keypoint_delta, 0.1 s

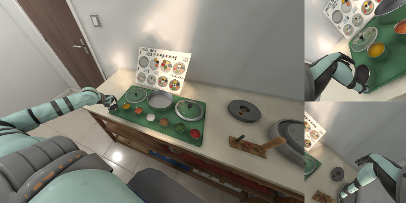R 368 30 247, 0 100 0, 53 0 85, 81, tips 13 -10 103, 18 89 104, 3 90 105. L -293 508 449, 0 100 -1, -24 0 -97, 48, tips 13 3 104, 12 -81 105, 5 -36 63. Base. Head 32 42. Camera 567, -4 73 68, 100 6 0

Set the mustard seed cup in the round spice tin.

R500500500 L500511499504500517495500484t499489500i500513500m500500500 B500500500
